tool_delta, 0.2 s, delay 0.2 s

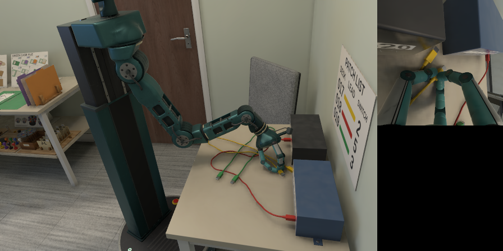R 247 725 829, 22 71 -67, -71 -36 -61, 4, tips 0 -15 151, 1 1 144, -12 7 150. Base. Camera 744, -7 50 86, 99 14 0

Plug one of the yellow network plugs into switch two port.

R504509488500500500496t500512494i499499500m514490491 B500500500
